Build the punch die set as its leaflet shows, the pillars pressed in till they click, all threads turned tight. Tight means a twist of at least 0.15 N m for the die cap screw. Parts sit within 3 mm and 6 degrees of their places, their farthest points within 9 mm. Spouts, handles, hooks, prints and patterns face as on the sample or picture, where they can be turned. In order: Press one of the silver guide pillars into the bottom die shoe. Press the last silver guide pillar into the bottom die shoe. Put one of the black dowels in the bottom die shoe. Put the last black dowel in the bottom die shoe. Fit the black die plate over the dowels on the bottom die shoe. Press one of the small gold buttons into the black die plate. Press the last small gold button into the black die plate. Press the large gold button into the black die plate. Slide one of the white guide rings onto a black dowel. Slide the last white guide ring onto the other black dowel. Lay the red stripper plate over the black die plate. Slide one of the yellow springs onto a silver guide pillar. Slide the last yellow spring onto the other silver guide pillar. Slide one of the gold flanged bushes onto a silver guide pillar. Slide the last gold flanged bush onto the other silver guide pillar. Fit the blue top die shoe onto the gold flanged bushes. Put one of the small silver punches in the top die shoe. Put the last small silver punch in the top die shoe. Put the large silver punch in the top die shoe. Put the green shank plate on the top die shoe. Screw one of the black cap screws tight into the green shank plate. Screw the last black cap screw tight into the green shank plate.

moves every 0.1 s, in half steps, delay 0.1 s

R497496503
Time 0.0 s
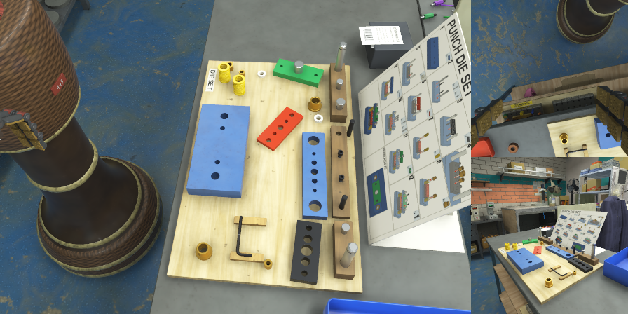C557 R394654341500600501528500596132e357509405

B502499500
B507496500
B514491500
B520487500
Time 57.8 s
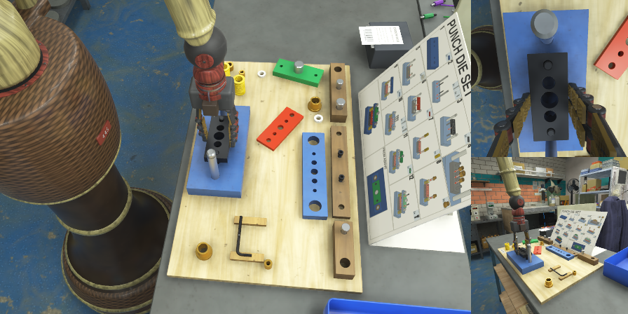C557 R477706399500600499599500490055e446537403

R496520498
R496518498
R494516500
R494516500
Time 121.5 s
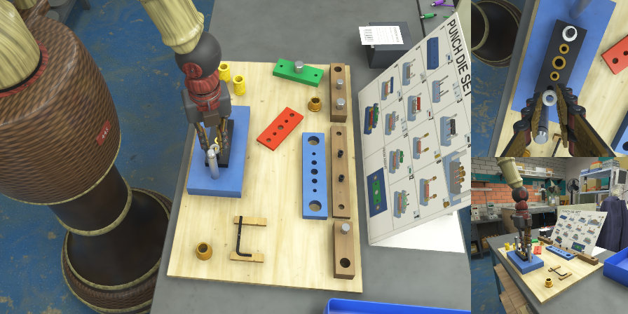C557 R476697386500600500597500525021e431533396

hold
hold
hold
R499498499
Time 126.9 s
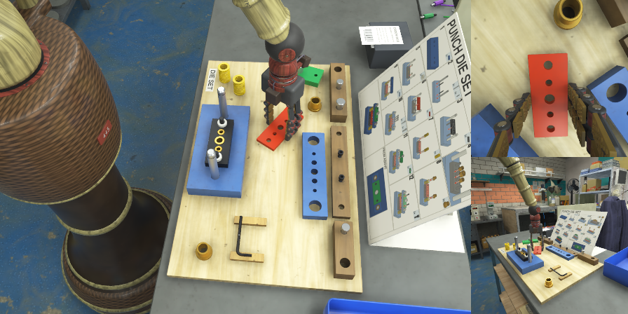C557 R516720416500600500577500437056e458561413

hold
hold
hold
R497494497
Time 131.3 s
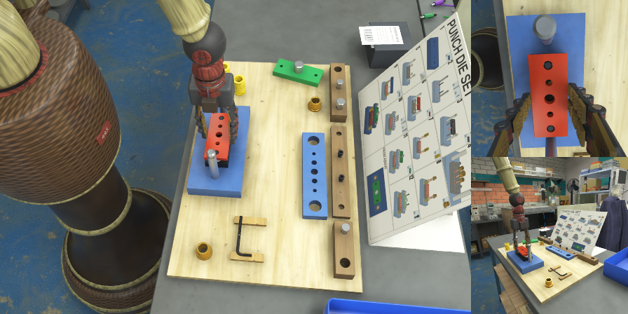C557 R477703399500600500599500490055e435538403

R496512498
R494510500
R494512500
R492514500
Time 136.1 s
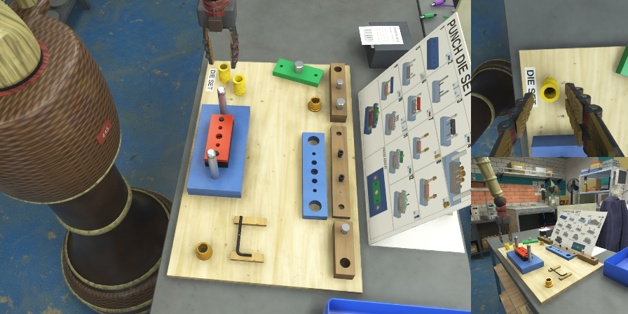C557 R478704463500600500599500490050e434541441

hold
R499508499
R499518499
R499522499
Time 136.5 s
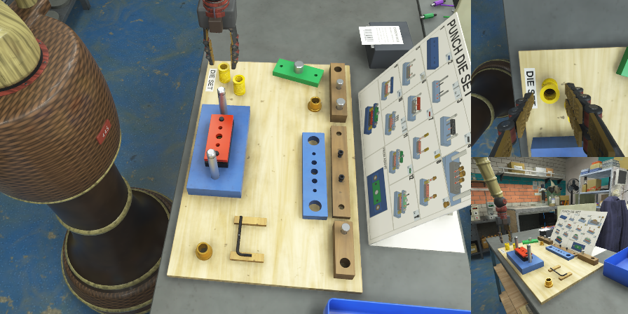C557 R479706463500600500599500490050e435543442

R499520499500500500472
R496516498
R497508500
R497502500
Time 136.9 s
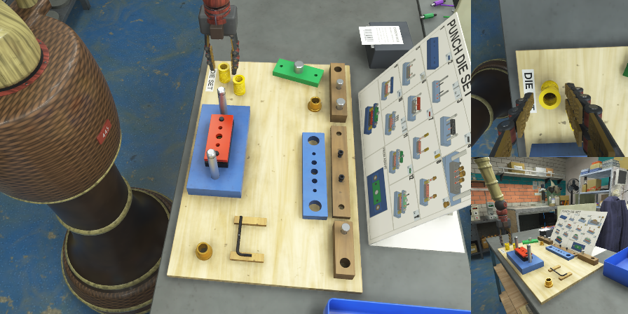C557 R479710463500600500599500490050e437546443

hold
hold
hold
R499496499
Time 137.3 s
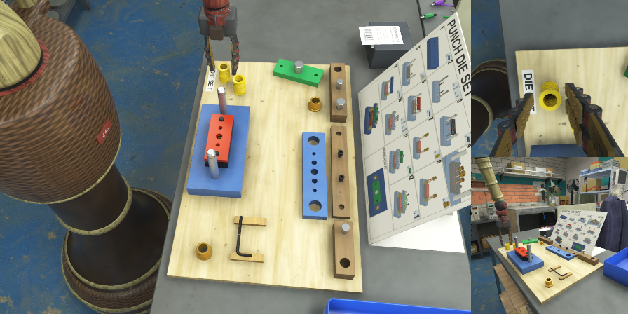C557 R479710463500600500599500490049e437546443

hold
hold
hold
hold
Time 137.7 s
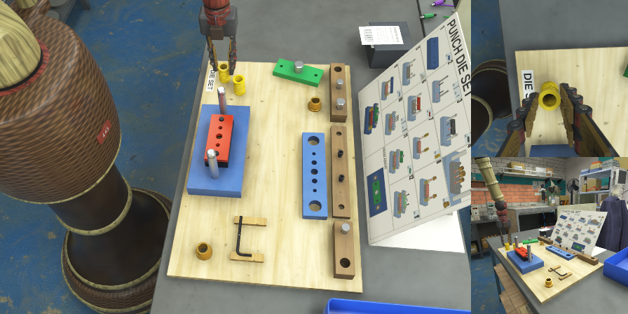C557 R479710463500600500599500490033e437546443

R497480497
R497460497
R499432493
R497412481
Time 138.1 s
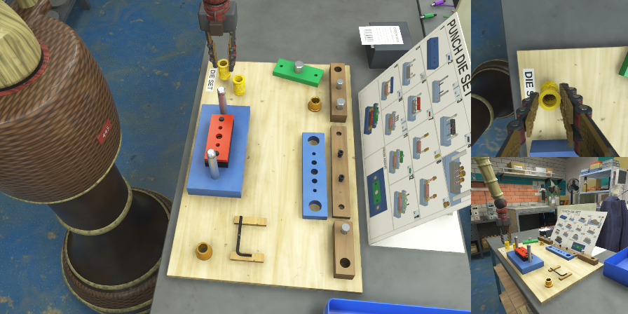C557 R479703463500600500599500490032e433541441

R498406453
R498412423
R499422404
R501428397
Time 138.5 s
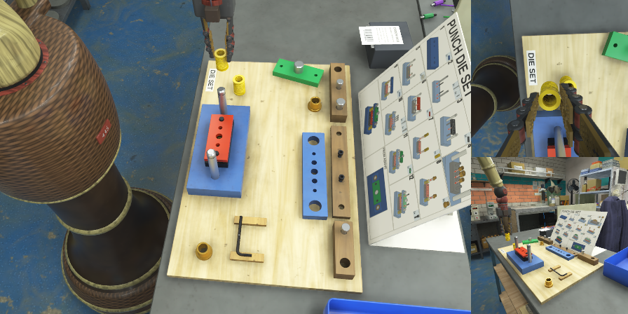C557 R479685449500600501599500490032e424527429

R502430398
R500430402
R497442411
R496460425
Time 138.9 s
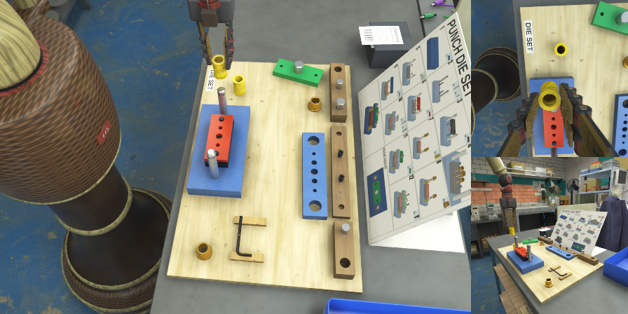C557 R479672429500600501599500490032e416518417

R499490452
R501512477
R499516493
hold
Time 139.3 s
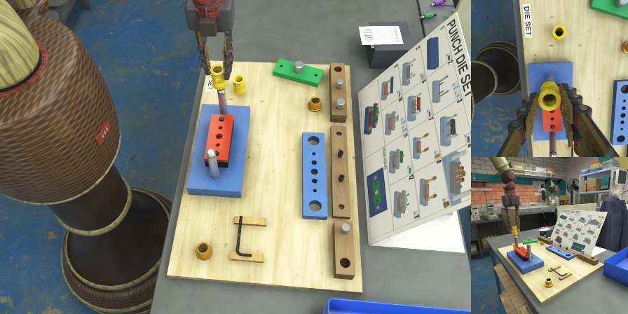C557 R479673422500600500599500490032e417519415

hold
hold
hold
hold
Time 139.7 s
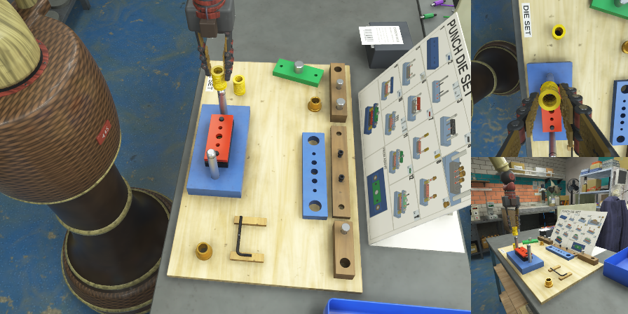C557 R479672422500600500599500490032e417518415

R499506499
R500516500
R497522500
R497528500
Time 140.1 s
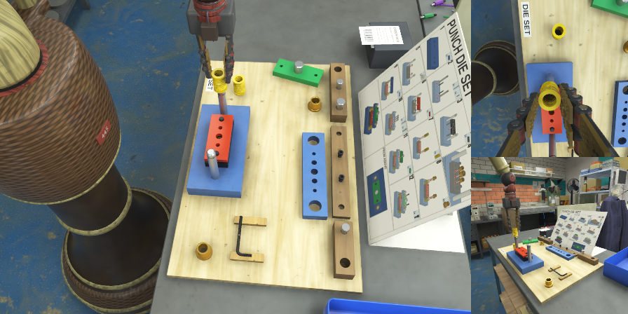C557 R479676422499600500599501490032e419520415

R497544500
R496560498
R497572497
R499576499
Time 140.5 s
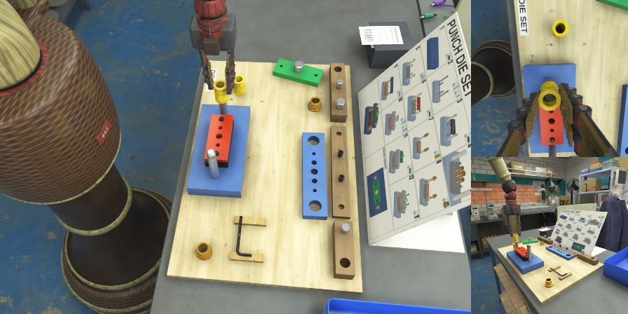C557 R480688422499600500599501490032e427528416

R497568500
R497552500500500497512
R496534498
R496518498
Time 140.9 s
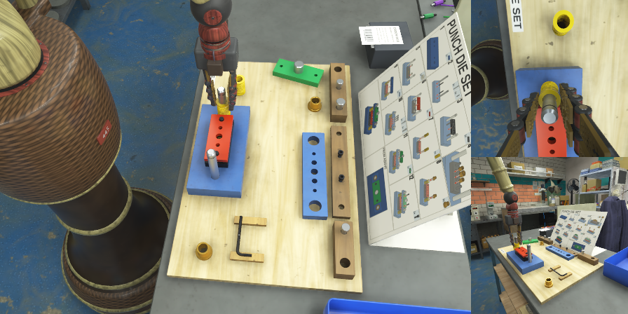C557 R480701422500600500599500490032e435536417

R496506498
hold
hold
hold
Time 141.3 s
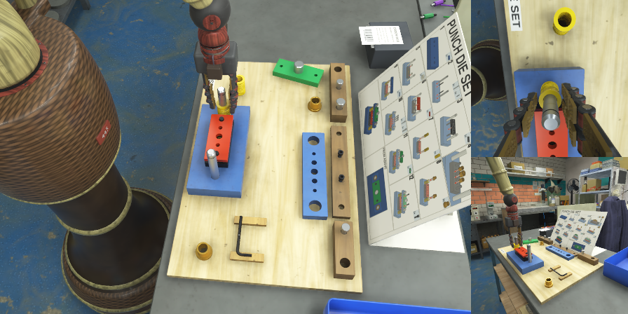C557 R479702422500600500599500490044e435537417

hold
hold
R496480498e489494499
R497462503e482484501
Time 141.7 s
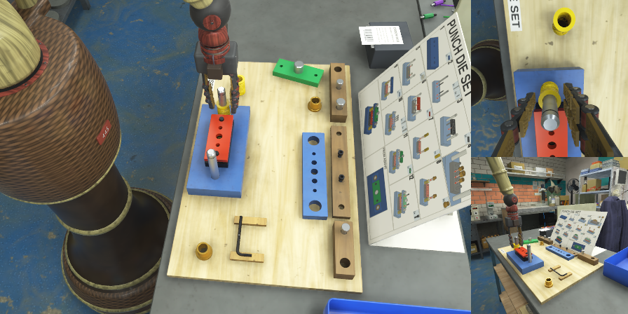C557 R479701422500600500599500490044e434536417

R507452526e482480513
R517456555500500500506e493486528
R527484583e511508547
R534510599e528528558
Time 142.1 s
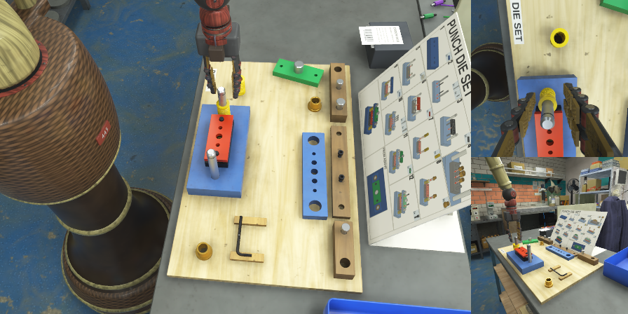C557 R483694433501600500599499490044e431533423

R531528596
R526532582
R513532550
R503528519
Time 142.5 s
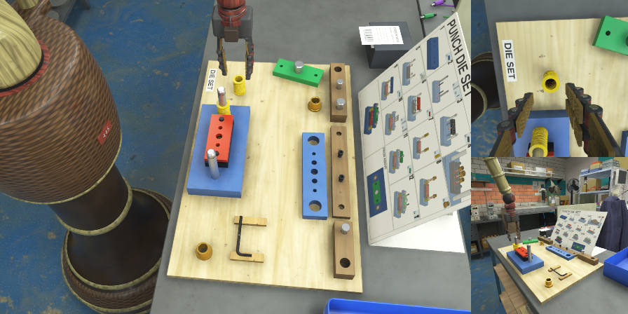C557 R489701450500600499599500490050e438541433

R499516501
R497504497
hold
hold
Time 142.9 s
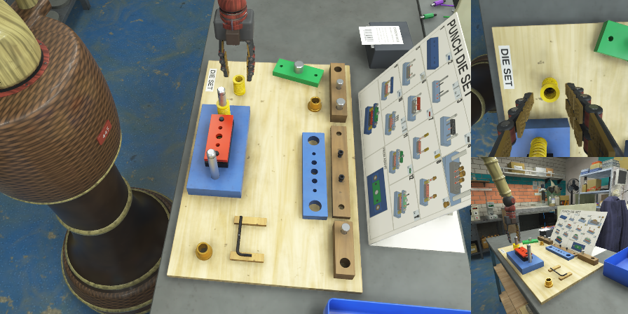C557 R489704451500600500599500490050e439543434

R499508499
R499518499
R497524497
R499520499500500500472
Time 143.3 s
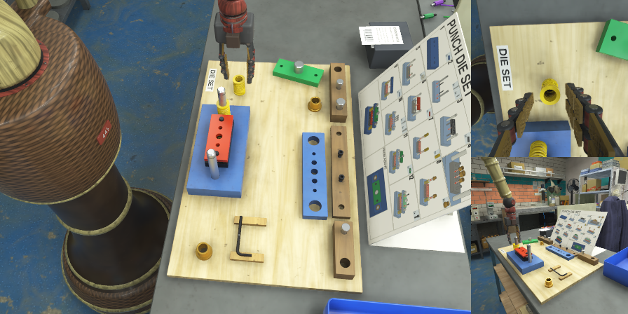C557 R489707451500600500599500490050e441546434

R499516499
R499508499
R496502498
hold
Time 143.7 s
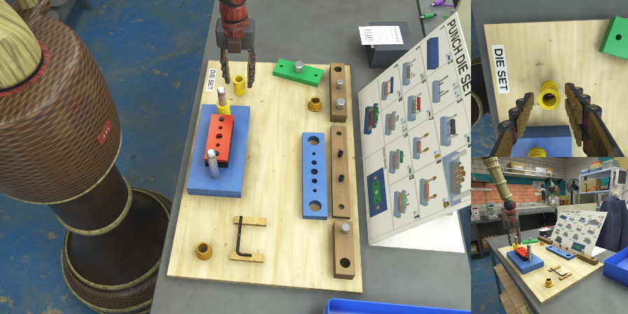C557 R489710451500600500599500490043e442548435

hold
hold
hold
hold
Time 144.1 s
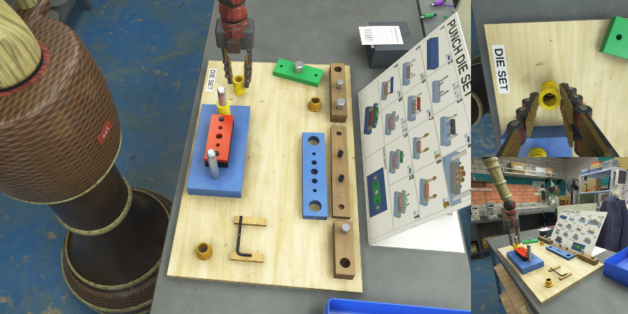C557 R489710451500600500599500490032e442548435

R499482499
R497462497
R496432496
R494410487
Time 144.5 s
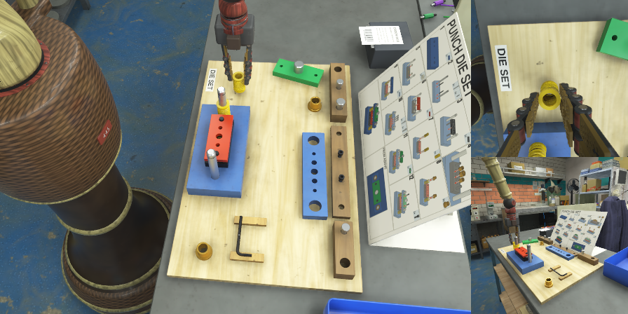C557 R489703450500600500599500490032e439542433

R490398466
R486400440
R484404423
R483410416
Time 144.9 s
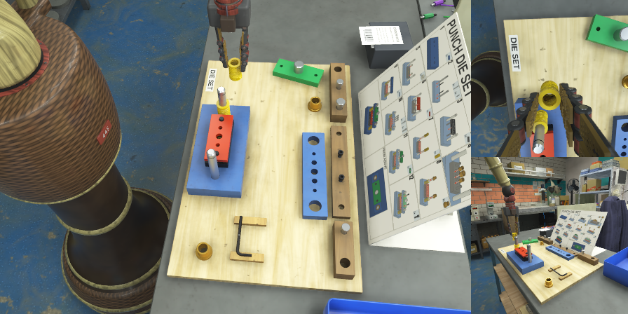C557 R487683440501600500599499490032e427527424

R480426407
R478444398
R474464388
R474478383
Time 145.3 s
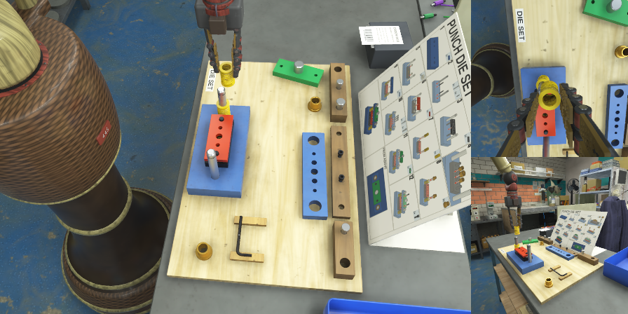C557 R483671419500600501599500490032e417519413

R474486380
R476486379
R474486380
R473488384
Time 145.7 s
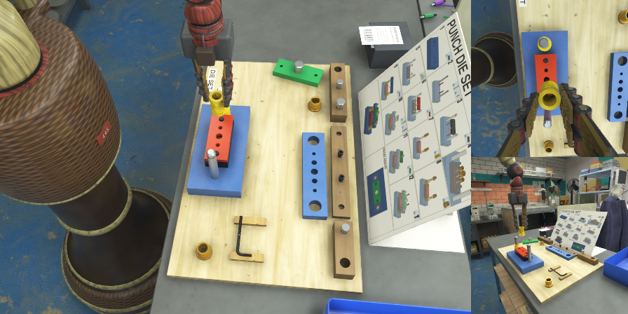C557 R478669394500600501599500490032e413516403

R476496400
R482506421
R489518453
R495522477
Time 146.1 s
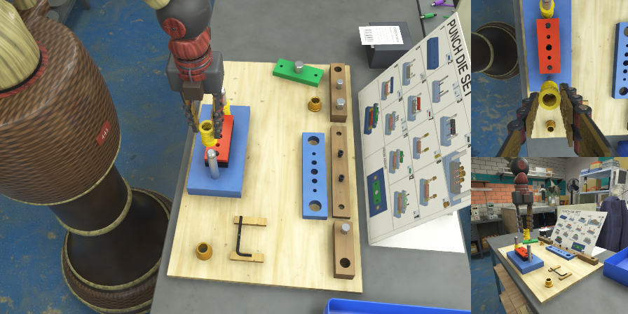C557 R474670377500600501599500490032e413517396

R496516493
hold
hold
hold
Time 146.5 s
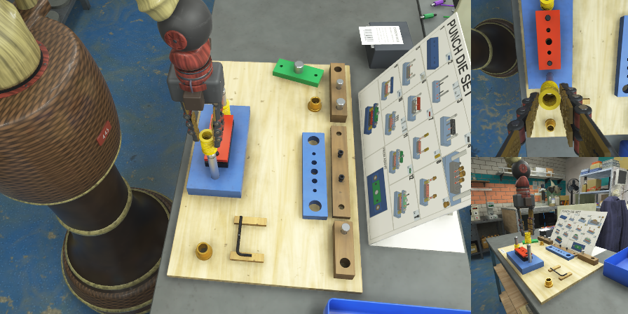C557 R474672377500600500599500490032e414518395

R500504500
R503514500
R500522500
R499528499
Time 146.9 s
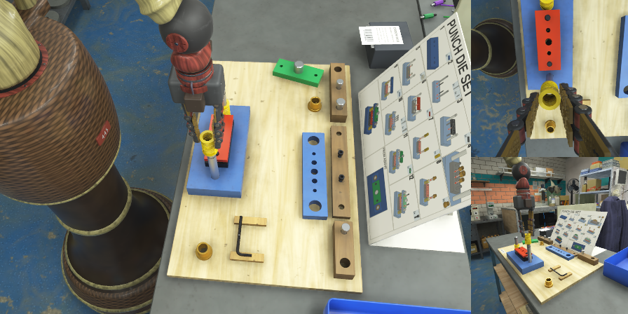C557 R475676377500600500599500490032e417520395

R499544499
R496560498
R496574498
R499576499
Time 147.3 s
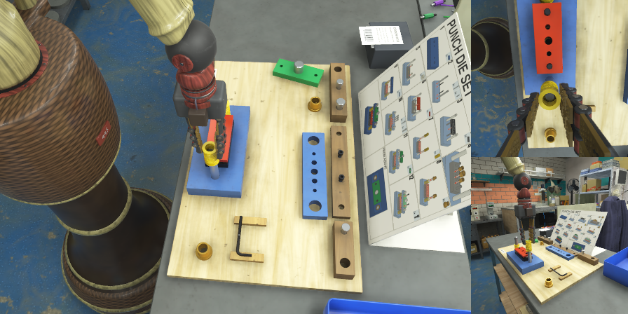C557 R475688377500600500599500490032e425528392

R497566500
R497552500499500499512
R496534498
R496518498
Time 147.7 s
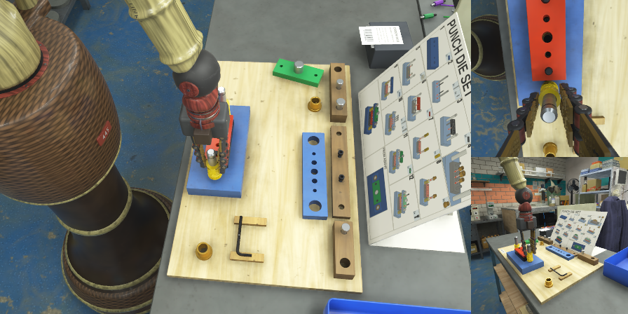C557 R475701377500600500599500490032e432536390

R497506500
hold
hold
hold
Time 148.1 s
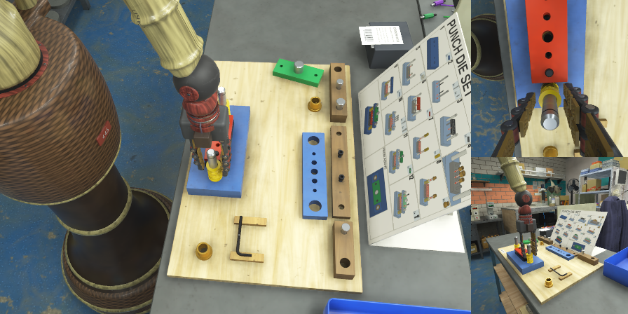C557 R475702377500600499599500490044e432537390

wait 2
R496478498
R496460493
R495454464501504499500
R488466433500506500500
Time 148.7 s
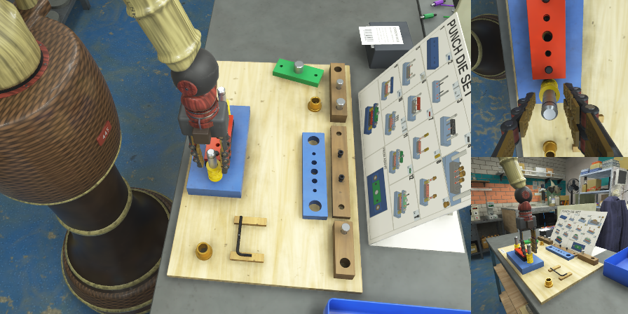C557 R474696374500600500599500489044e429533389

R485492403500510500500
R484518387501512501500
R483532380501514501500
R484532382499514501500
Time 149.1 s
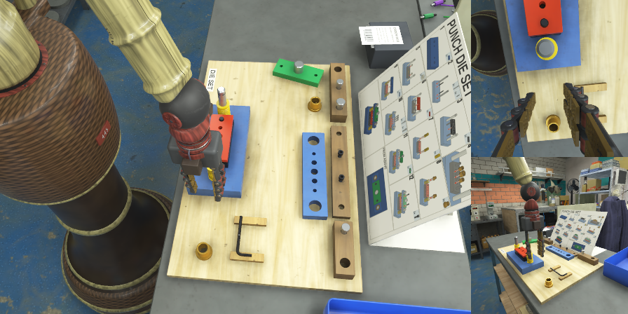C557 R471698352500600501598500481044e428536376

R484534393497514500500
R484534409497512500500
R489536443
R494534476
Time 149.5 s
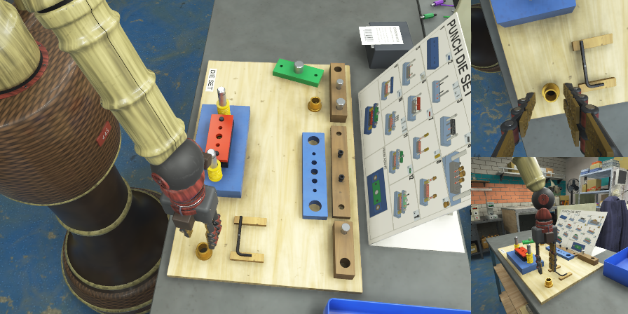C557 R469706333500600501596500473044e428544363

R497520497
R500504503
hold
R497498503
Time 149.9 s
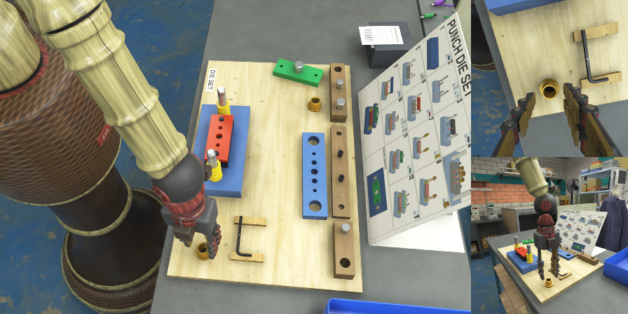C557 R469709332500600500596500473044e429546362

hold
hold
R500498503
R501498504
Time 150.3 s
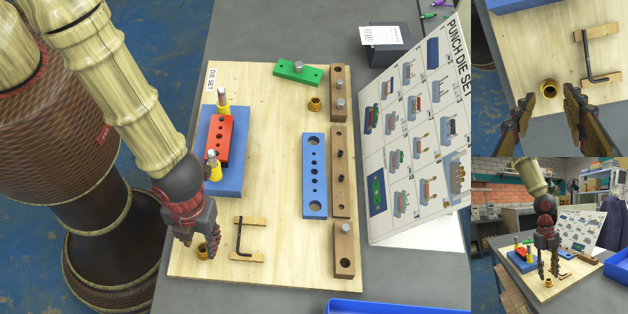C557 R469709332500600500596500473044e429547362

hold
hold
hold
R497506503
R498518504
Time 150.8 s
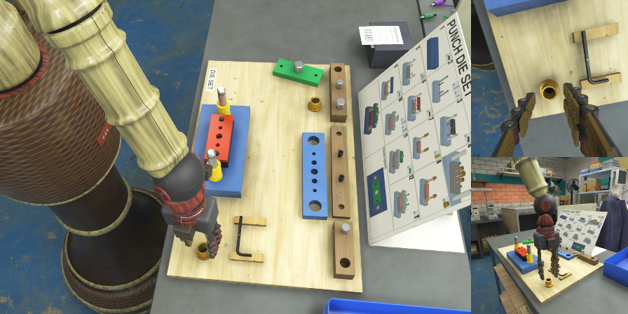C557 R469709332500600500596500473044e430547362

R498526504
R499524501499500499472
R499518501
R499508501
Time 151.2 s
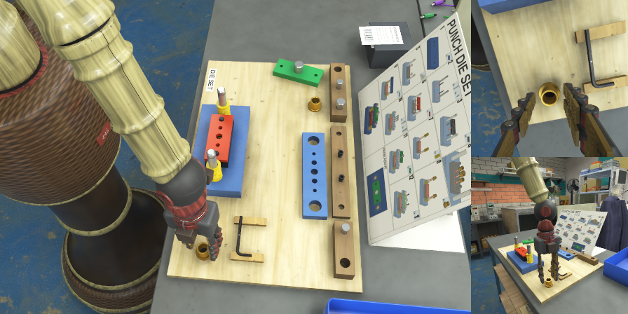C557 R469715333500600500596500473044e432551360

hold
hold
hold
hold
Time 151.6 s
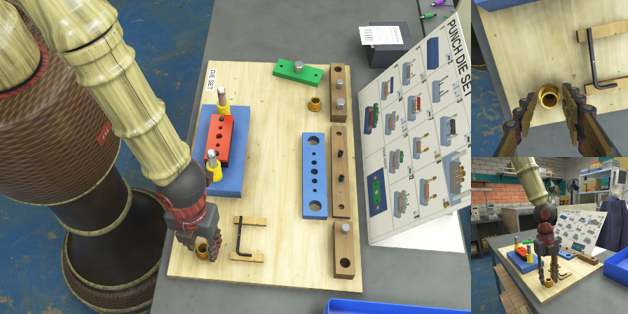C557 R469716332500600500596500473033e432552360

hold
hold
R499480501
R498460504
